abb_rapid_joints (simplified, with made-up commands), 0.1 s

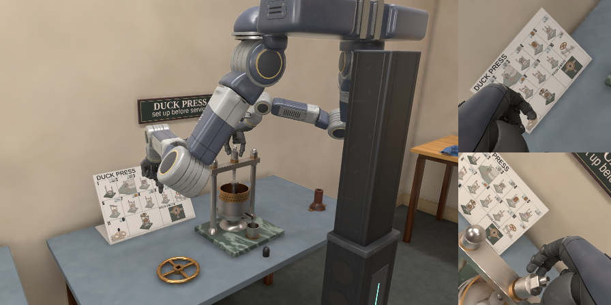R joints 40 40 -82 97 20 -70 35, 508 -83 349, 0 -1 -100, 97 25 0, 37, tips 15 21 125, 24 72 126, 6 72 126, -10 41 63, -21 39 57. L joints 76 38 -90 90 41 -53 -5, 499 262 288, 0 0 -100, -95 30 0, 31, tips 15 -15 124, 15 -78 125, 7 -44 74, -10 -40 66, -21 -40 59. Torso joints 836. Base. Camera -518 770 740, 75 -60 -28, -62 -78 2
T_ROB_R: MoveAbsJ [40.5,40.5,-81.7,97.2,19.8,-70.0,34.7], v10, fine, tool0;
T_ROB_R: g_MoveTo 36.6;
T_ROB_R: Set_thumb [14.7,20.9,124.7];
T_ROB_R: Set_index [24.1,72.5,125.8];
T_ROB_R: Set_middle [5.9,72.4,125.6];
T_ROB_R: Set_ring [-9.9,40.6,63.0];
T_ROB_R: Set_little [-21.3,39.5,56.8];
T_ROB_L: MoveAbsJ [76.0,38.4,-90.1,89.9,41.1,-52.9,-4.5], v10, fine, tool0;
T_ROB_L: g_MoveTo 31.1;
T_ROB_L: Set_thumb [14.8,-15.0,124.0];
T_ROB_L: Set_index [14.7,-78.5,125.2];
T_ROB_L: Set_middle [6.6,-43.8,74.1];
T_ROB_L: Set_ring [-10.0,-40.4,66.0];
T_ROB_L: Set_little [-21.2,-39.5,59.2];
Set_torso [835.9];
Set_base [0.0,0.0,0.0];

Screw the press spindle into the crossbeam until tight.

T_ROB_R: MoveAbsJ [45.2,47.5,-84.3,92.8,44.8,-59.2,4.3], v300, fine, tool0;
T_ROB_R: g_MoveTo 37.1;
T_ROB_R: Set_thumb [14.8,20.6,124.7];
T_ROB_R: Set_index [24.1,73.3,125.8];
T_ROB_R: Set_middle [5.9,73.2,125.6];
T_ROB_R: Set_ring [-9.9,40.0,65.7];
T_ROB_R: Set_little [-21.4,39.1,58.4];
T_ROB_L: MoveAbsJ [75.9,38.4,-90.1,89.9,41.1,-53.0,-4.5], v10, fine, tool0;
T_ROB_L: g_MoveTo 31.4;
T_ROB_L: Set_thumb [15.1,-14.6,124.7];
T_ROB_L: Set_middle [6.6,-43.1,73.5];
T_ROB_L: Set_ring [-10.0,-40.2,65.4];
T_ROB_L: Set_little [-20.9,-39.6,59.2];
Set_base [0.0,0.1,0.0];
